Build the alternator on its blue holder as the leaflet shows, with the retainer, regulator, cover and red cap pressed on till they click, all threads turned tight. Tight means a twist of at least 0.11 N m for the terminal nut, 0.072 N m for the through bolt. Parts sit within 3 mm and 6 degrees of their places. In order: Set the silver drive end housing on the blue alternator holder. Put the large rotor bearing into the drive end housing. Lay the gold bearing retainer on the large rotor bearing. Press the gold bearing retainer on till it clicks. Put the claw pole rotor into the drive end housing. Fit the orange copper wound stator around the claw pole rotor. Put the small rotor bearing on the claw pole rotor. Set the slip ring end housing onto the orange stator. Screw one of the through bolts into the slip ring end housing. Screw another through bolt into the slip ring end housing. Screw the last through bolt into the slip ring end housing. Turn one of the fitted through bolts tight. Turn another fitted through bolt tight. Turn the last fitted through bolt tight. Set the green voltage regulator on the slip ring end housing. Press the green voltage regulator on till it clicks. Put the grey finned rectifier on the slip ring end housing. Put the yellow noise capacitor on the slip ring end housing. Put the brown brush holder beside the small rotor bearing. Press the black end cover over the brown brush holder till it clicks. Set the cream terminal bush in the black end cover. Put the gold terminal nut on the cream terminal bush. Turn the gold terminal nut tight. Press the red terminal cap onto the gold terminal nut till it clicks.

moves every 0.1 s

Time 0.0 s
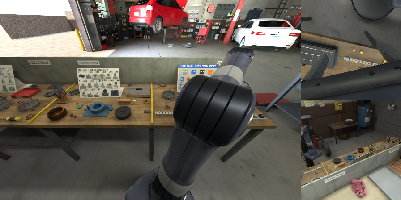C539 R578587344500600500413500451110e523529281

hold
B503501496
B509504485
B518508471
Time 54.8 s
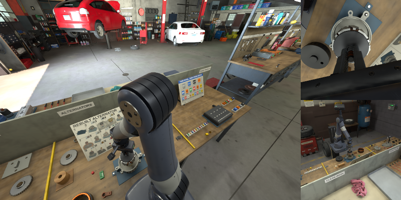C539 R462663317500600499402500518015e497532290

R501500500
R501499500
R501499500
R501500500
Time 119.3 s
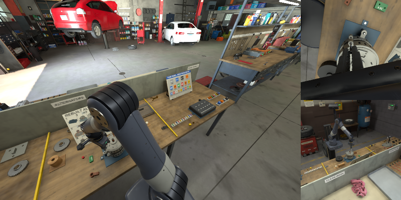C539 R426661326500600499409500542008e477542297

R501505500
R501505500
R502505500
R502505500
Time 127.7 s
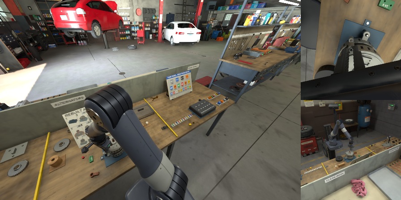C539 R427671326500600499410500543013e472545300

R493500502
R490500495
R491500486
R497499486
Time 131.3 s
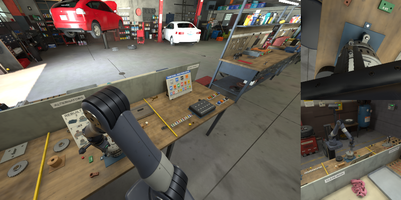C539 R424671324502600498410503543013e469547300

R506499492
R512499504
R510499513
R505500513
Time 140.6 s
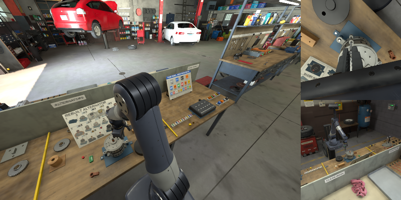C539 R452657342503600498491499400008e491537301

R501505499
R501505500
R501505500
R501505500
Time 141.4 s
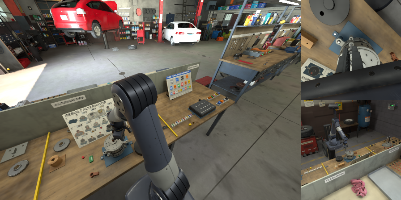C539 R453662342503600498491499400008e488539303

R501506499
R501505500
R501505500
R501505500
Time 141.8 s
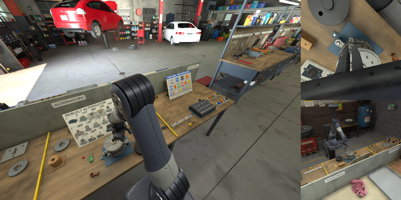C539 R453665342503600498491499400008e487540305

R500505500
R501505500
R501505500
R501505500
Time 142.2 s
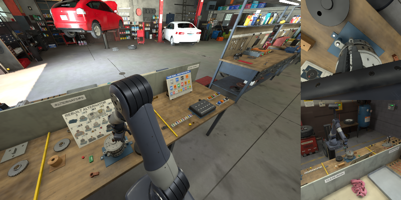C539 R453667342503600498491499400008e486541306

R500505500
R501505499
R501505499
R501505500
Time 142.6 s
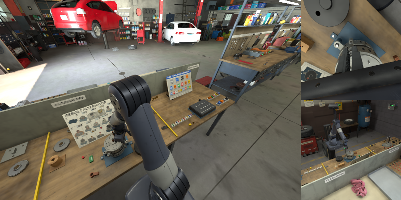C539 R453670341503600498491499400008e484542307

R501505500
R501504500
R501502500
R501500500
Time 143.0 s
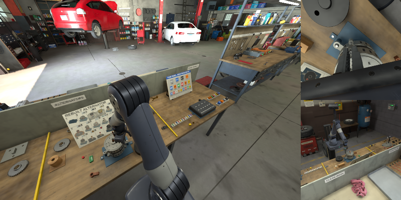C539 R453671342503600498491499400008e484543308

hold
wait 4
R500500500500500501510
R498499497500499502504
R498499494501499502500
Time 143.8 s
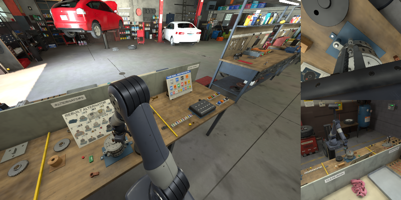C539 R452671341502600498491498400018e484542308

R506499494
R516499496
R515499502
R507499508499500500500
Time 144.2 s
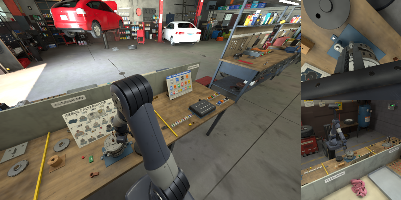C539 R456671341501600500492500400012e486541307

R493499509
R485500503
R483500496
R487500493
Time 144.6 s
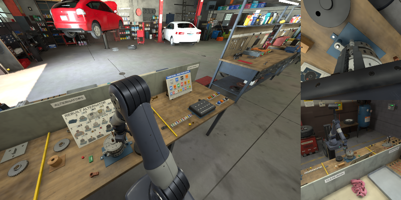C539 R452671342501600499492499400012e484542308

R506500492
R517499495
R516499501
R507500508
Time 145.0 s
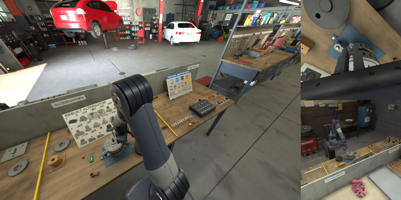C539 R456671341500600500492500400012e486541307

R493500509
R485500503
R483499496
R486499492
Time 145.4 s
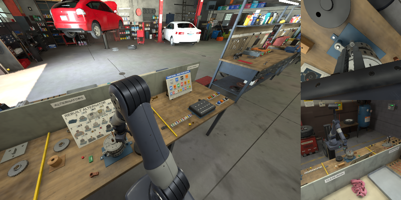C539 R452671342501600499492499400012e483542308

R505500492
R517500495
R516500502
R507500508
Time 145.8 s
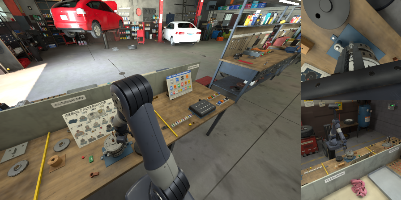C539 R456671341501600499492499400012e486541307

R493499509
R485500503
R483499496
R486499492
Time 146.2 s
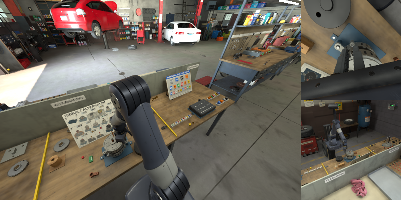C539 R452671342501600499492499400012e483542308

R505500492
R517500495
R516500501
R507500508
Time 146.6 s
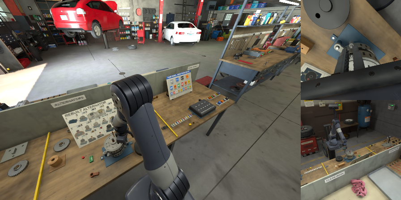C539 R456671341500600500492500400012e486541307

R493499509
R485500503
R483499496
R486499492
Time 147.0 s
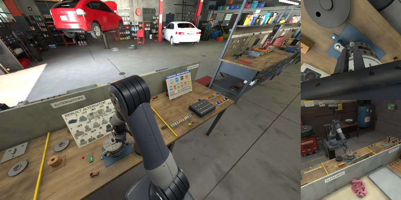C539 R452671342501600499492499400012e483542308

R505500492
R517500495
R516500501
R508500508
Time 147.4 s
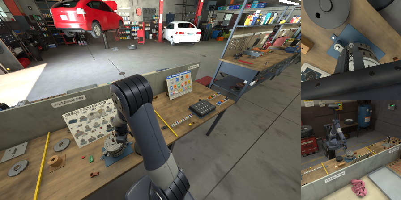C539 R456671341500600500492500400012e486541307

R494499509
R485499503
R483499496
R486499492
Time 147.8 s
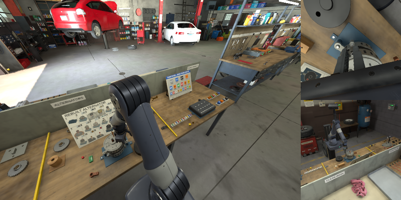C539 R452671342501600499492499400012e483542308

R506500492
R518500495
R515500502
R506500508
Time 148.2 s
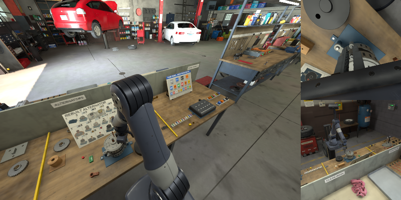C539 R456671341500600499492500400012e486541307

R493499508
R485500503
R483499497
R487499493
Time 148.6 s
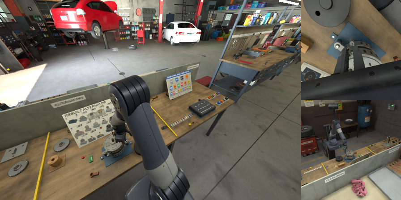C539 R452671342501600499492499400012e484542308

R507500492
R517500495
R516499501
R507499508
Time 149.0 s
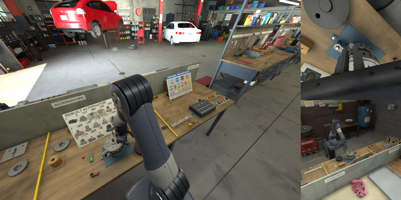C539 R456671341500600499492499400012e486541307

R493500509
R485500504
R484499503
hold
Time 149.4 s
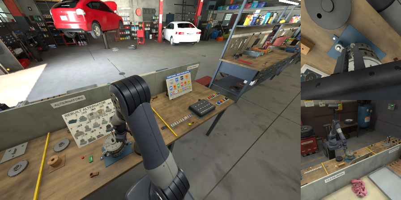C539 R453671342502600498492498400014e483543309

hold
hold
hold
hold
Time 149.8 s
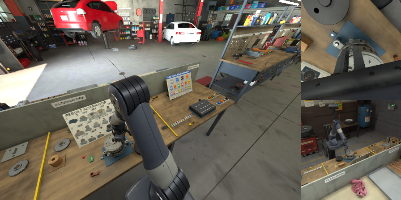C539 R452671343501600498492498400013e484543309

R499499498
R500499492
R509500492
R517500495
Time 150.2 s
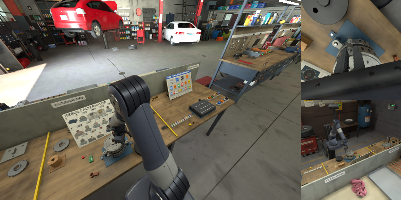C539 R453671341500600500492500400013e485542307

R515499502
R506499508
R493500509
R486500503
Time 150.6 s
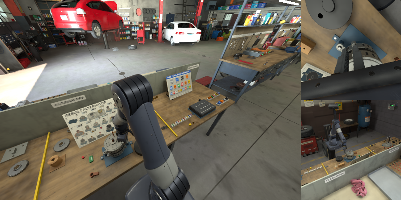C539 R455671343501600499492499400012e485542309

R484500496
R486500492
R504500492
R516499495
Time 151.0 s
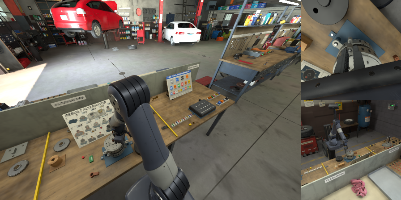C539 R453671341501600500492500400013e485542307

R516499501
R507500508
R493500509
R485500503
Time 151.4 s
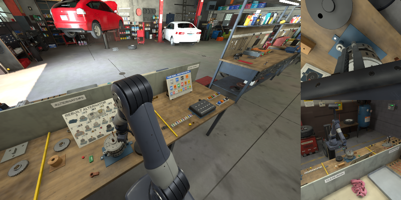C539 R455671343501600498492499400012e485542309

R483499496
R486499492
R506500492
R517500495
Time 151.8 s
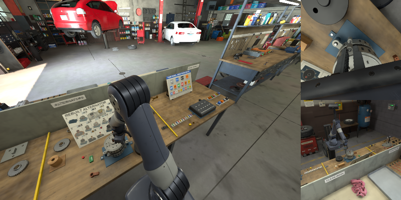C539 R453671341501600500492500400013e485542307

R515500502
R507500508
R494499508
R485500503
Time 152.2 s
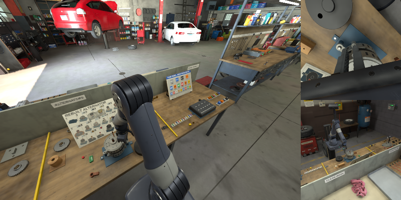C539 R455671342501600499492499400012e485542309

R484500497
R488500493
R506500492
R517499495
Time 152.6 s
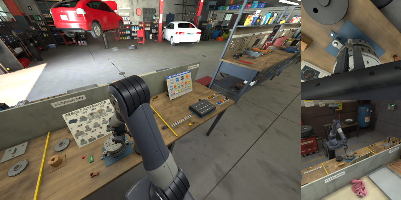C539 R453671341500600500492500400013e485542307

R516499502
R508500508
R493500508
R485500502
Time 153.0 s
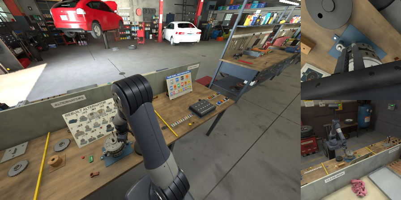C539 R455671343501600498492499400012e485542309

R484499497
R486500491
R495500491
R510500495
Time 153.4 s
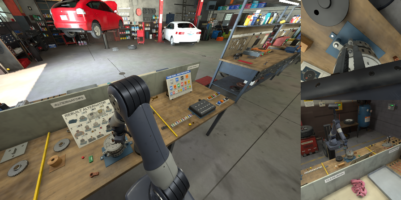C539 R453671341501600500492500400013e484542307

R515499502
R508500507
R494499508
R486500504
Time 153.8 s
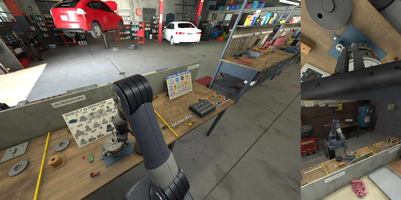C539 R455671342501600499492499400012e485542309

R487499500
R490499497
R491499497
hold
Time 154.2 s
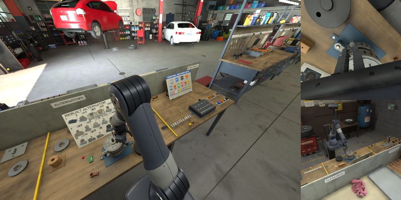C539 R453671342502600499492499400012e484542308

hold
hold
hold
hold
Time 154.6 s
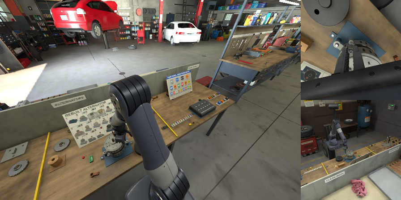C539 R453671341501600499492499400012e485542308

hold
R502500500
hold
hold
hold
